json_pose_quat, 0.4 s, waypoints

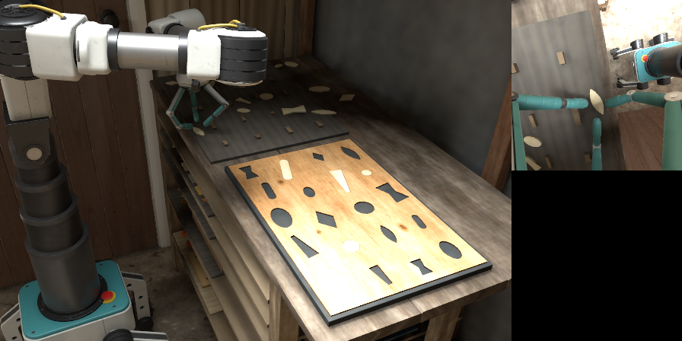R 419 0 8, 3 -2 -100, -73 68 -4, 34, tips 0 -23 167, 20 12 168, -20 12 168. Base. Camera 32 -1200 716, 35 75 -56, 91 -42 0
{"arm": {"position": [0.419, 0.000, 0.008], "rotation": [0.008, -0.397, 0.918, -0.016], "gripper": 0.034, "thumb": [0.000, -0.023, 0.167], "index": [0.020, 0.012, 0.168], "middle": [-0.020, 0.012, 0.168]}, "base": [0.000, 0.000, 0.000]}

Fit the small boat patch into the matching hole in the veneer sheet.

{"arm": {"position": [0.420, 0.000, -0.013], "rotation": [0.004, -0.401, 0.916, -0.015], "thumb": [0.000, -0.022, 0.166]}}
